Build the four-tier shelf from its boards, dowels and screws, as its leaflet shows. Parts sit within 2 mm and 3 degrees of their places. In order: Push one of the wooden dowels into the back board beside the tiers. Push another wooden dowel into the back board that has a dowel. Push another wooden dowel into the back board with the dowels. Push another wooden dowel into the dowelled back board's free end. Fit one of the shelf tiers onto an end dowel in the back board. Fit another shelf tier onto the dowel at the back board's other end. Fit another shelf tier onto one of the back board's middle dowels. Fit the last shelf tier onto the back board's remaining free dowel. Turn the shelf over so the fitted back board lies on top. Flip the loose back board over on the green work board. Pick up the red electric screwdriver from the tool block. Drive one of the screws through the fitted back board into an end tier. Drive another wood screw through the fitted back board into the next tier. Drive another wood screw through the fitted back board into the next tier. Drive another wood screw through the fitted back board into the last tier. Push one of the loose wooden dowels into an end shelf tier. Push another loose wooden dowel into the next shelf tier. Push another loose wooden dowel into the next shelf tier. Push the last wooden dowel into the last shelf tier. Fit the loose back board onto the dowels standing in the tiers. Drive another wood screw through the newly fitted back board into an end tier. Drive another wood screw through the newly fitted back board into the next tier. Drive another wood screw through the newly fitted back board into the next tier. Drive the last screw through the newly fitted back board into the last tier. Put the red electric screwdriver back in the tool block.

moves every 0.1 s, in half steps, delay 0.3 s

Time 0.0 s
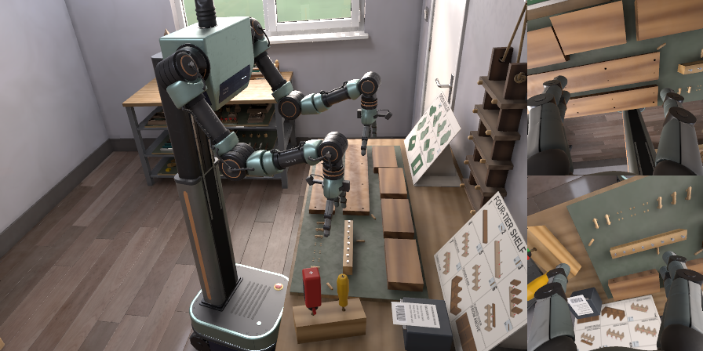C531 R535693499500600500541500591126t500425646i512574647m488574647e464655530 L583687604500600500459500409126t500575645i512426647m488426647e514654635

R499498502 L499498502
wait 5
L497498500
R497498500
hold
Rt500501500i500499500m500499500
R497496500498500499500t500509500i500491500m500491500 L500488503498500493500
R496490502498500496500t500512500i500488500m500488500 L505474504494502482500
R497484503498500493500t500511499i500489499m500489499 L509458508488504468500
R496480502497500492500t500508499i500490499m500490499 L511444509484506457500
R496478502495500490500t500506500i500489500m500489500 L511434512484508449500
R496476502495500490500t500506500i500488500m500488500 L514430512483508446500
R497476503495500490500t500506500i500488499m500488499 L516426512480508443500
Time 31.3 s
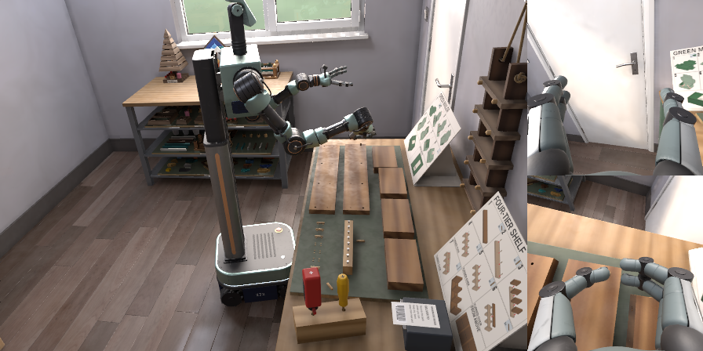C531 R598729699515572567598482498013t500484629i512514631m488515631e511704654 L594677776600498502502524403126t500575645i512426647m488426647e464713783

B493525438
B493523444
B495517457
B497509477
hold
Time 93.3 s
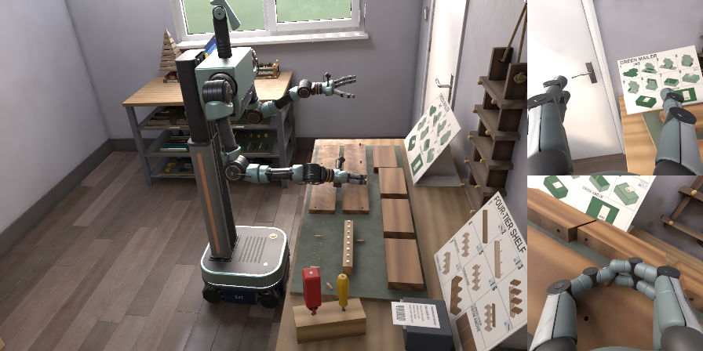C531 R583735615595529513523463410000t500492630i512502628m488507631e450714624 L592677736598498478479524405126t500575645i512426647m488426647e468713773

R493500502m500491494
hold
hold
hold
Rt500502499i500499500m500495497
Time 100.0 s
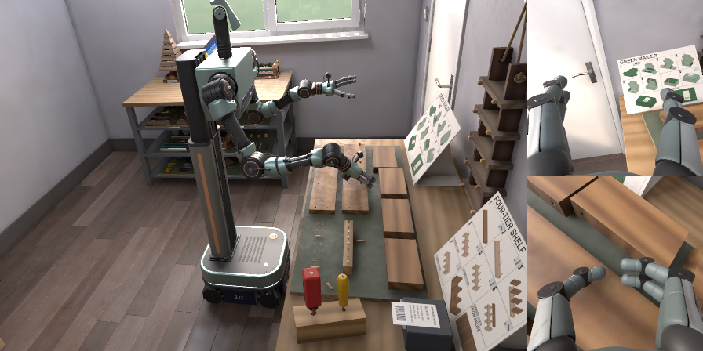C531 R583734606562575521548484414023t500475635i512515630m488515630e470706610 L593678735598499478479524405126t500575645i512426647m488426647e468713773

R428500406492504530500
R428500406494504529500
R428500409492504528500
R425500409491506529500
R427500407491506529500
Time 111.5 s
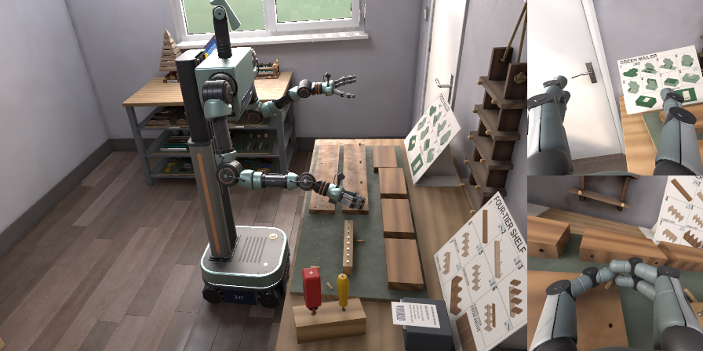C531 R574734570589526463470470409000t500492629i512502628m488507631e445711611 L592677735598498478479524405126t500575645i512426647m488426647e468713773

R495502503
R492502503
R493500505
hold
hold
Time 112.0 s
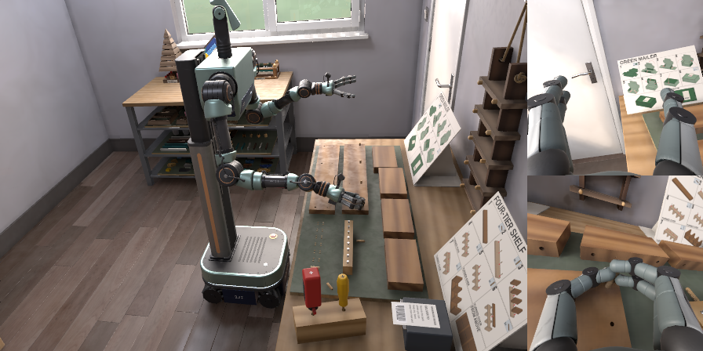C531 R574735571589525463470470409000t500492629i512502628m488507631e445711611 L592677735598498478479524405126t500575645i512426647m488426647e468713773

R496500502
hold
Rt500504499m500491494
Rt500503499i500499500m500493496
Rt500501500m500498499
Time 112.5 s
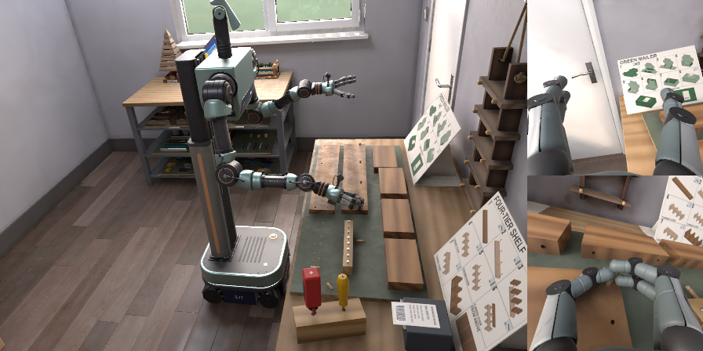C531 R573735571589526463470470409000t500492629i512502628m488507631e444712611 L592677735598498478479524405126t500575645i512426647m488426647e468713773

Rt500499500i500501500m500501500
Rt500498500i500502500m500502500
Rt500496500i500504500m500503500
Rt500495500i500505500m500504500
Rt500495500i500509501m500505500
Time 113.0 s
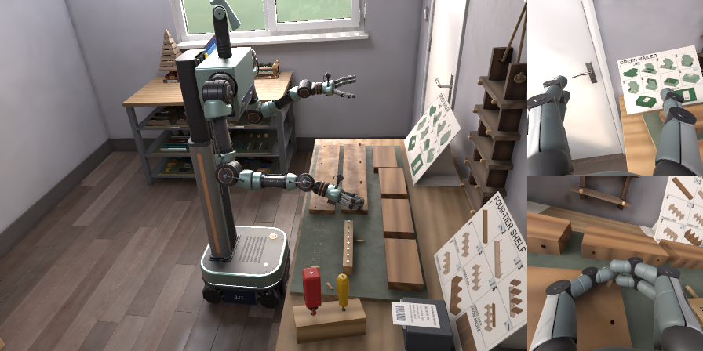C531 R573735571589526463470470409000t500490630i512503629m488508631e444712611 L592677736598498478479524405126t500575645i512426647m488426647e468713773

Ri500508502
Ri500506502
hold
hold
R499496502i500501500
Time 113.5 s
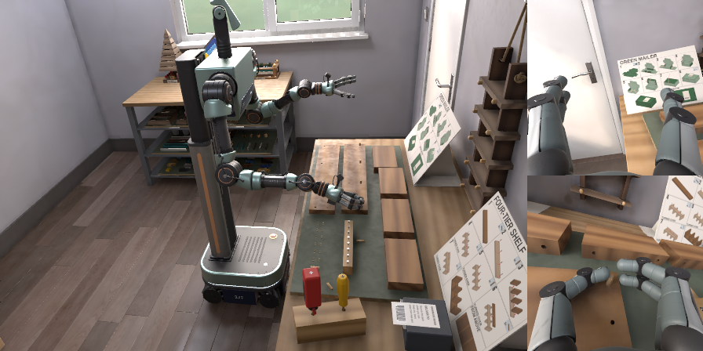C531 R573735571589526463470470409011t500485630i512512630m488514631e444712611 L592677736598498478479524405126t500575645i512426647m488426647e468713773

R500494503i500501500
R500490503
R500486503
R499482502
R497482500502500501500
R498486496503498508500
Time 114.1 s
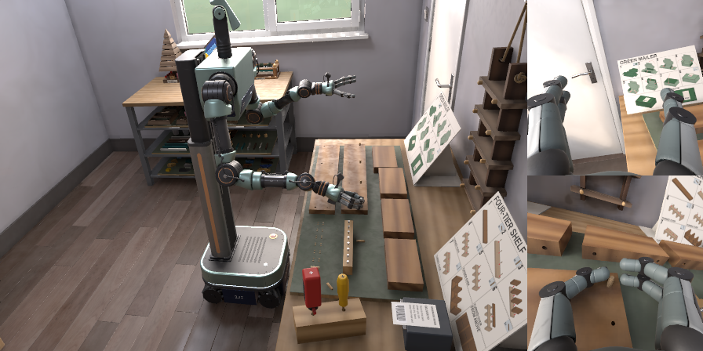C531 R574734572589526463470471409013t500484630i512514631m488514631e444711611 L592677735598498478479524405126t500575645i512426647m488426647e468713773

R498492490506496518500
R499494489509492526500
R499496489512490529500
R499496489512490529500
R498494487511490530500
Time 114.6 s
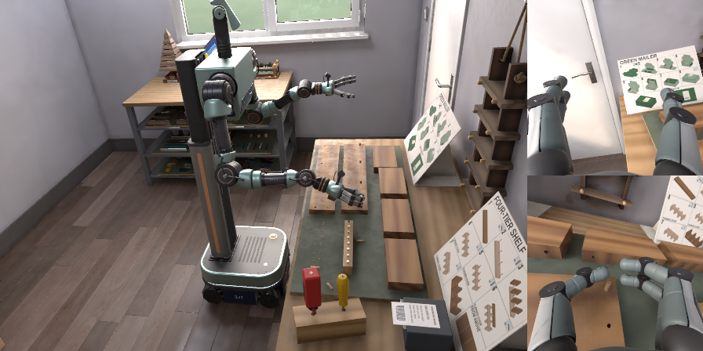C531 R573731570587534465475471408013t500484630i512514631m488514631e445710606 L592677736598498478479524405126t500575645i512426647m488426647e468713773

R498494487511490530500
R499496486512490529500
R500496487511492528500
R499498489510492525500
R498502493506494518500
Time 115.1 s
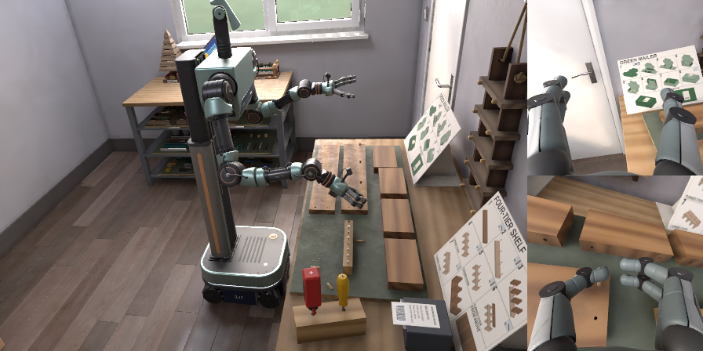C531 R573731567577559477490476403013t500484630i512514631m488514631e451704596 L592677735598498478479524405126t500575645i512426647m488426647e468713773

R497510497504498511500
R497512500502500504500
R497512500
R497512500
R496514502
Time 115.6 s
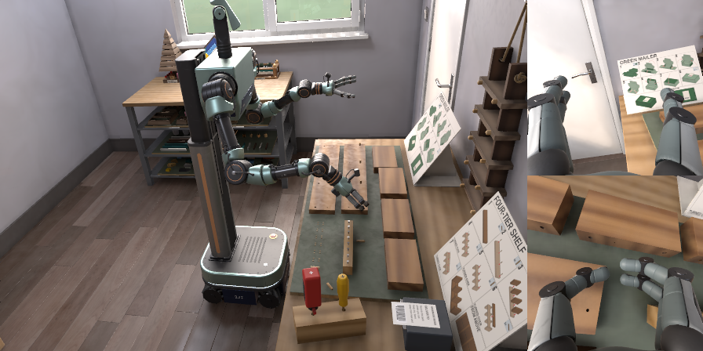C531 R573733565568572485498481402013t500484630i512514631m488514631e457702594 L592677735598498478479524405126t500575645i512426647m488426647e468713773

R496516502
R496522499
R494526498
R493532496t500497502
R491536495t500496503
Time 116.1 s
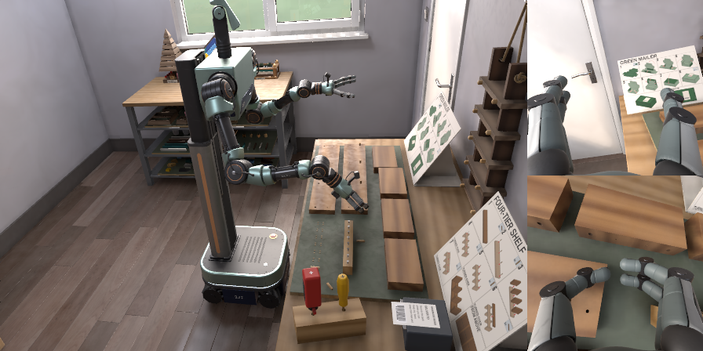C531 R573735566568572486498482402011t500486628i512514631m488514631e457702595 L592677736598498478479524405126t500575645i512426647m488426647e468713773

R491542495
R490546494t500494505
R490548494
Rt500493507
R490544494t500492507
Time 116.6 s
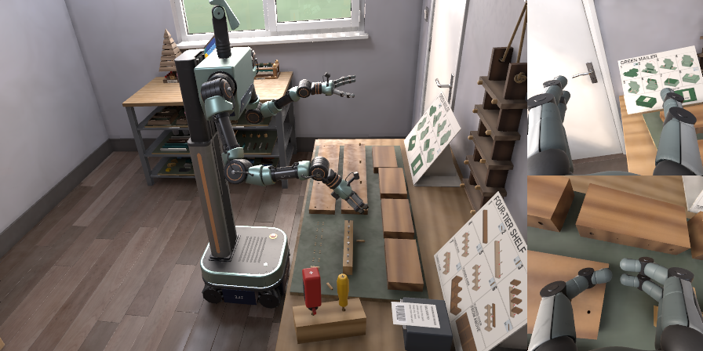C531 R573736566569571486498483402009t500488626i512514631m488514631e457702595 L592677736598498478479524405126t500575645i512426647m488426647e468713773

Rt500491508
Rt500489509
R498536493t500488509
R510494495t500491507
R513470498
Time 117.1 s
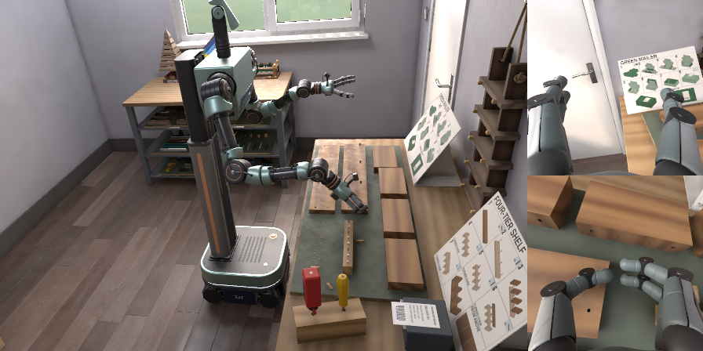C531 R571738566568572487499483401010t500487627i512514631m488514631e455703595 L591677736598498478479523405126t500575645i512426647m488426647e468713773

R514454502
R507450504
R500464503t500502499
R496484502t500506496
R497496500t500506496
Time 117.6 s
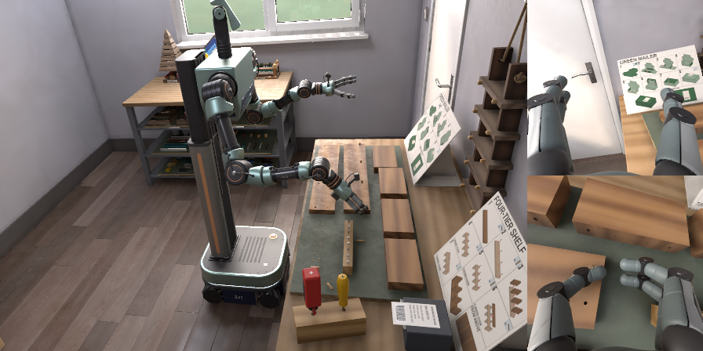C531 R573734565567573486499482402019t500478634i512514631m488514631e457701594 L593677735598499478479524405126t500575645i512426647m488426647e468713773

Rt500504497
hold
Rt500501499
Rt500498502i500503503m500503502
Rt500486511i500515511m500515511
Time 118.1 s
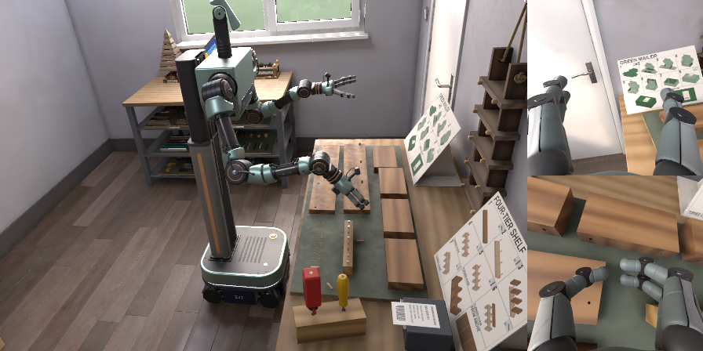C531 R573731565568572485498482402013t500484630i512514631m488514631e457701593 L592677735598498478479524405126t500575645i512426647m488426647e468713773

Rt500467517i500536517m500536517
Rt500452513i500548513m500548513
Rt500459505i500543504m500543504
Rt500475499
Rt500487498i500512498m500512498
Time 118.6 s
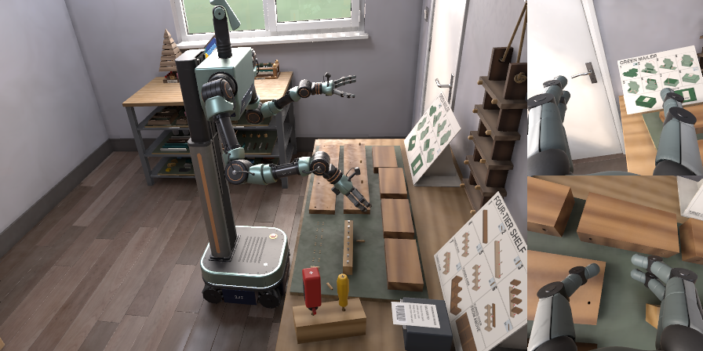C531 R573731565568572485498482402077t500453647i512547648m488547648e457701593 L592677735598498478479524405126t500575645i512426647m488426647e468713773

hold
Rt500497499
R497496500t500501500i500499500
R497486500t500504501i500496501m500497501
R499476502t500502500i500497500m500497500
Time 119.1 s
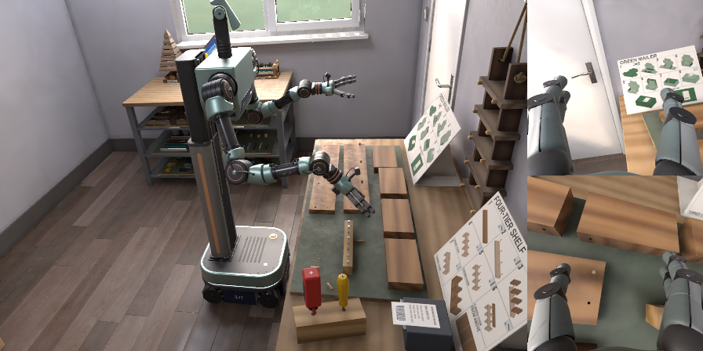C531 R573731565568572485498482402126t500425646i512574647m488574647e457701593 L592677735598498478479524405126t500575645i512426647m488426647e468713773

R499472502t500503501i500498501m500497501
R499476502t500500499i500500499m500499499
Rt500503501i500498501m500498501
Rt500499499i500501499m500501499
Ri500501499m500501499
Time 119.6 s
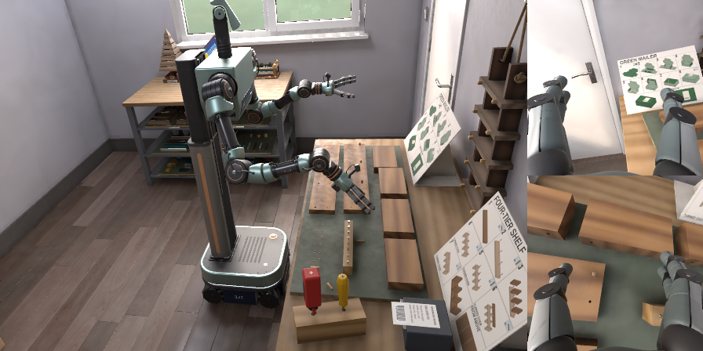C531 R573726565568572485498481402125t500429647i512571647m488571647e457700592 L592677735598498478479524405126t500575645i512426647m488426647e468713773

Ri500501499m500501499
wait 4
R499496502 L499496502
R499486502e503488503 L499486502e501488498
R499468502e502472501 L499470502e501472498
R499454502e502460501 L496456502e501460498
R497452503e503456500 L496452502e503458500
R499456502e502458501 L497458500e501458498
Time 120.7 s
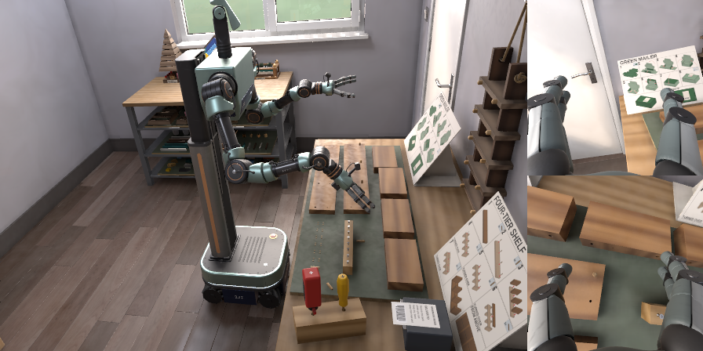C531 R573724566568572485498482402126t500428646i512571646m488571647e458697592 L592675735598498478479524405126t500575645i512426647m488426647e468711773

R499470502e502468504 L499472502e500468497
hold
hold
hold
hold
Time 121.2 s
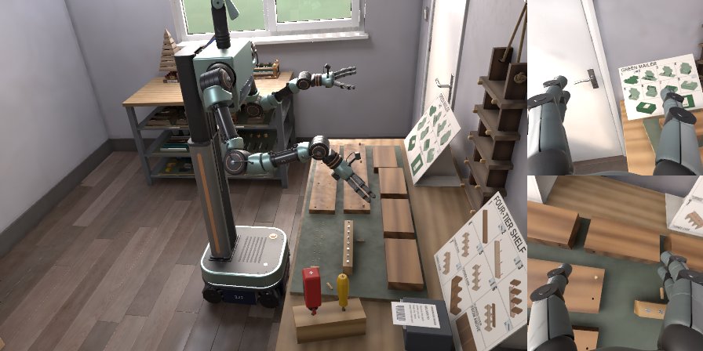C531 R573715566568572485498482402126t500428646i512571646m488571647e458689592 L592666735598498478479524405126t500575645i512426647m488426647e468702773

hold
B501500504
B507499516
B514498535
B521497552
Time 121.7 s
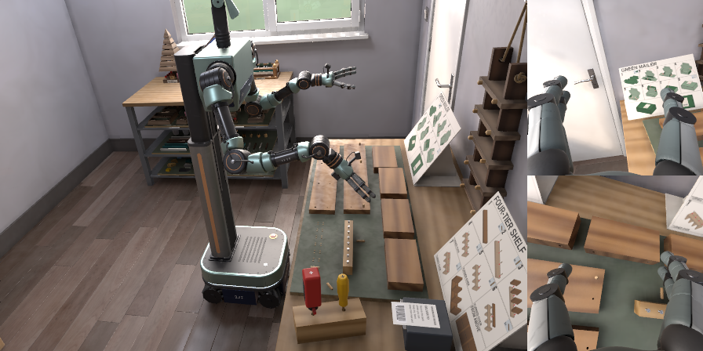C531 R574715566568572486499482402126t500428646i512571646m488571647e458689592 L592666736598498478479524405126t500575645i512426647m488426647e468702773

B525497561
B526498563
R499498502 B522498555
B517498543
B509499523
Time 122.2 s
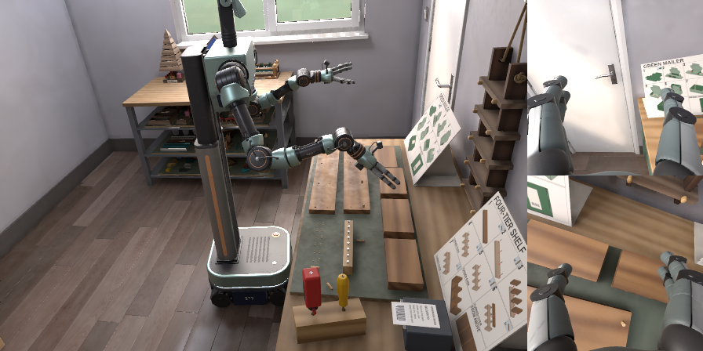C531 R605715589569572498516482403126t500428646i512571646m488571647e486689595 L594666760600499496496524403126t500575645i512426647m488426647e465702775

hold
hold
hold
hold
hold
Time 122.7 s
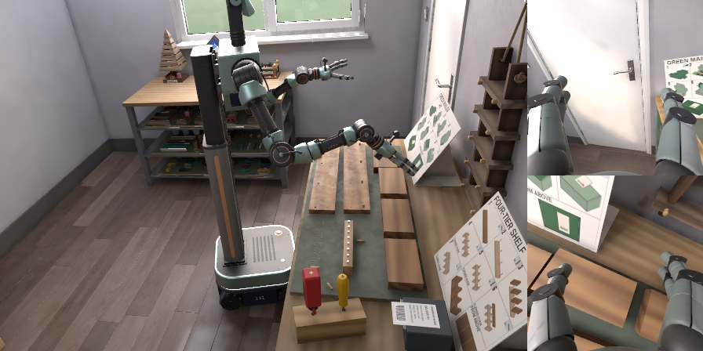C531 R617715602569572503524481405126t500428646i512571646m488571646e498689598 L592666771600498504504524403126t500575645i512426647m488426647e462702776

hold
hold
hold
hold
hold
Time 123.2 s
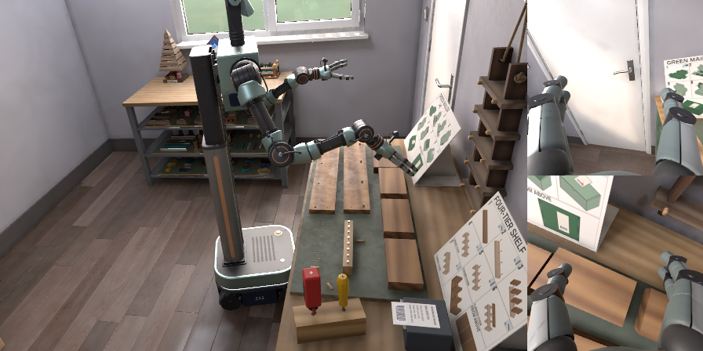C531 R617715602569572503524482405126t500428646i512571646m488571646e499689598 L592666771600498504504524403126t500575645i512426647m488426647e462702776

R498500506493492508500
R496502510487482515500
R497502516482470524500
R494506519479464530500
R494506522477460533500
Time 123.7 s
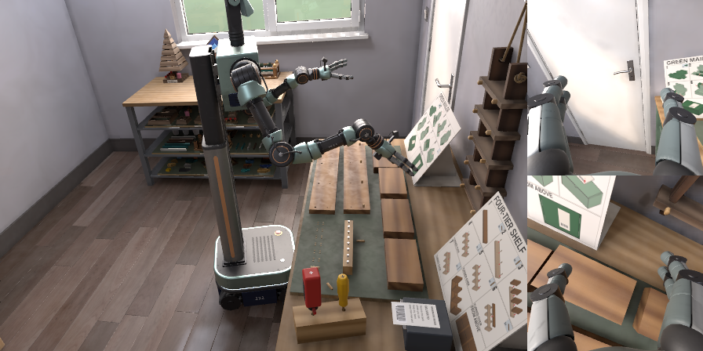C531 R617715603565576504530479407126t500428646i512571646m488571646e501689599 L592666771600498504504524403126t500575645i512426647m488426647e462702776

R493506523476458534500
R492504525474454536500
R492506525474454536500
R492506525474454536500
R492506525474454536500
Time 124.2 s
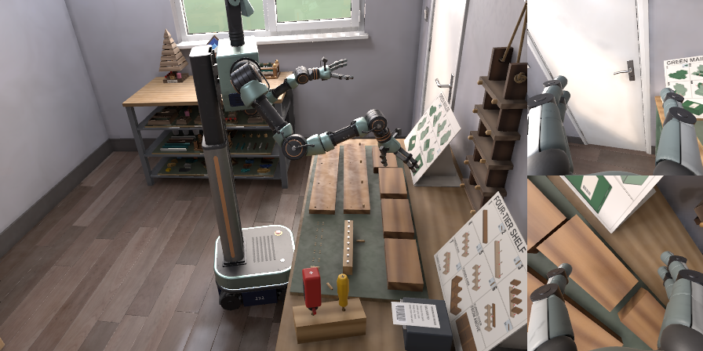C531 R615718608539592506567476430126t500428646i512571646m488571647e516685608 L592666771600498504504524403126t500575645i512426647m488426647e462702775

R492506525474454536500
R492510525474456536500
R493520520479464530500
R491530516485470524500
R493536508491484513500
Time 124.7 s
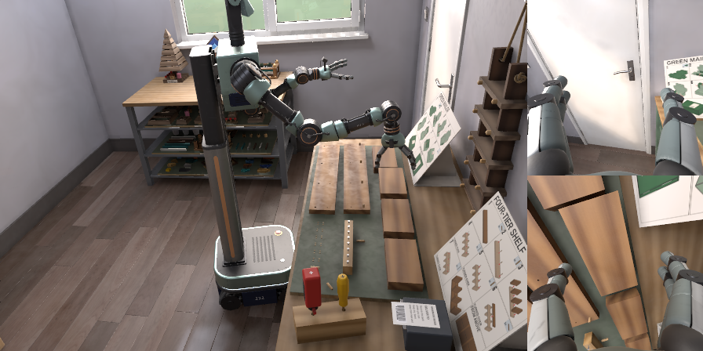C531 R613721614507600493594491467126t500428646i512571646m488571646e530677623 L592666771600498504504524403126t500575645i512426647m488426647e462702775

R496536502
R498524499498500499500
hold
hold
hold
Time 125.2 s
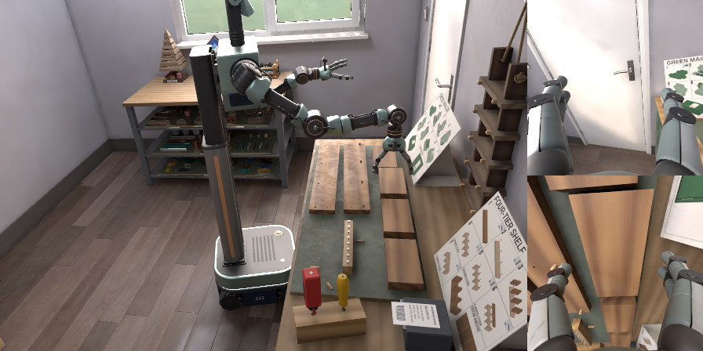C531 R612729616497599486598501481126t500428646i512571646m488571646e534673628 L592666771600498504504524403126t500575645i512426647m488426647e462702776

hold
R497516500t500505500i500495500m500495500
R499534502
R499542502t500505500i500495500m500495500
R500536500501498498500t500503500i500495500m500495500
R497526500t500502500i500495500m500495500
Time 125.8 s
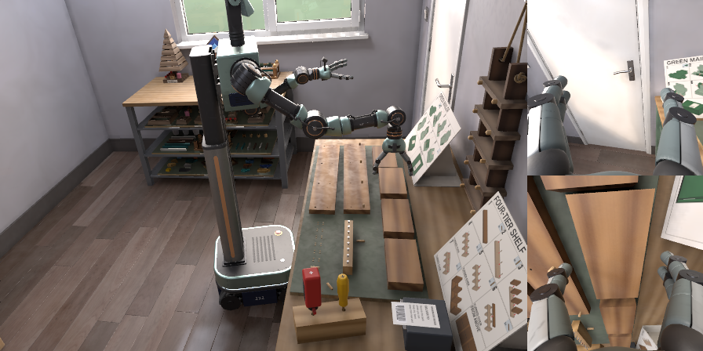C531 R612732616497599486598500480120t500431646i512568647m488568647e534674629 L592666771600498504504524403126t500575645i512426647m488426647e462702776

R497516500t500502500i500495500m500495500
R497508500t500503500i500495500m500495500
Rt500503500i500495500m500495500
Rt500503500i500495500m500495500
Rt500503500i500495500m500495500
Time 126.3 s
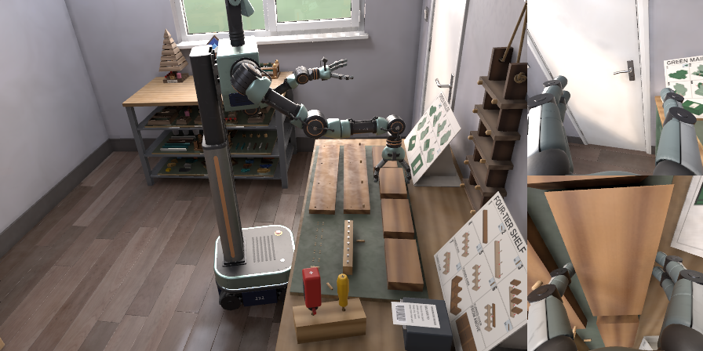C531 R612740617498599487598500481107t500436646i512560647m488560647e534673629 L592666771600498504504524403126t500575645i512426647m488426647e462702776

Rt500504500i500495500m500495500
Rt500504500i500499500m500495500
Rt500507501i500494501m500494501
Rt500523501i500482501m500483501
Rt500537498i500471499m500472499
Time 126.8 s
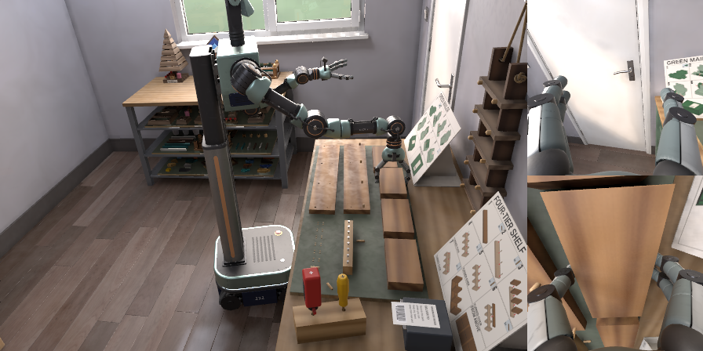C531 R612740617498599487598500481096t500441646i512554647m488554647e534673629 L592666771600498504504524403126t500575645i512426647m488426647e462702776

Rt500541496i500469498m500469498
Rt500543494i500467496m500467496
hold
R497494500i500466496 L498498499499500502500t500496500i500504500m500504500
R499474502 L502498494493502505500t500488500i500512500m500512500
R499450504502498501500 L508498488488502511500t500488500i500512500m500512500
R497430521507484501500 L514498481481504518500t500490500i500511500m500511500
R495424543511468502500 L519498472476506524500t500493500i500511500m500511500
R496432560516454500500 L522498466472508529500t500495500i500511500m500511500
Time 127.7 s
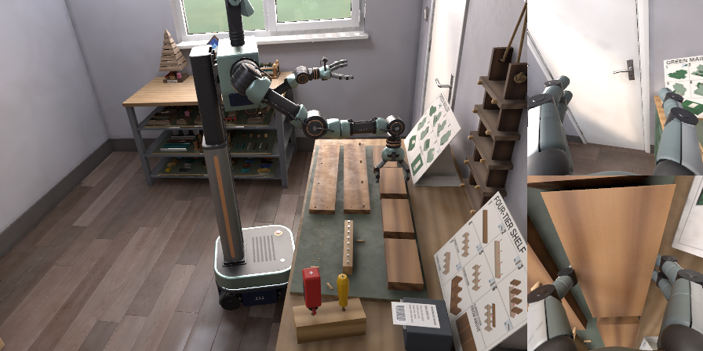C531 R612737617498599487598500481093t500443646i512553647m488553647e534674629 L593666770600501503503521402115t500567646i512435647m488435647e464702774

R496444568520448499500 L523500464471510530500t500495500i500511500m500511500
R495450570521446497500 L526498464471510533500t500494500i500510500m500510500
R497454571521446497500 L527498463473508535500t500492500i500504500m500504500
R499456571521446494500 L527498463473506535500t500491500i500504500m500504500
R505458571522448493500 L526498461474506533500t500499500i500501500m500501500
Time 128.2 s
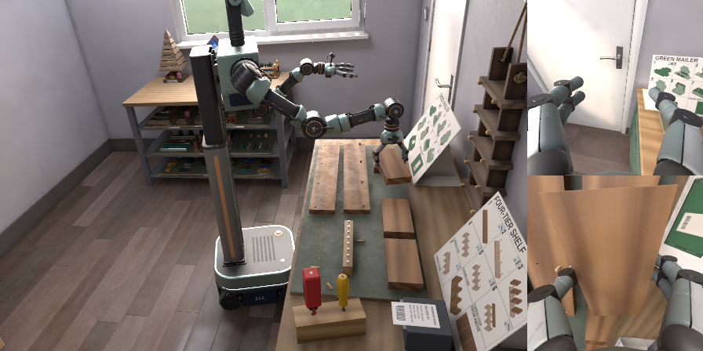C531 R612721630501600500599500516093t500443646i512553647m488553647e533676631 L599667762597524494494498400088t500556646i512451647m488451647e482702768

R506464569521448494500 L524496463474508533500t500494500i500509499m500509499
R508464570522446493500 L526496461473508535500t500499500i500501500m500501500
R511464570523448491500 L527496463473506535500i500501500m500501500
R511466567523448491500 L527498463474506533500t500498499i500497500m500497500
R506464566523450488500 L526496464473508532500
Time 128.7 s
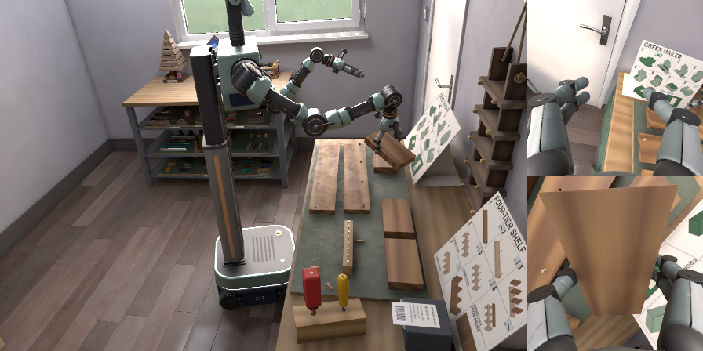C531 R613712649501598519580488559093t500443646i512553647m488553647e535672636 L606668752585549479492473404072t500548646i512459646m488459646e502694762

R502462568523450486500 L524496463474508533500
R498458572526450483500 L526496461473506535500
R495454573527452481500 L526496461476506534500
R491452572528456480500 L527496463476506534500
R490448576531456479500 L527496463476506534500
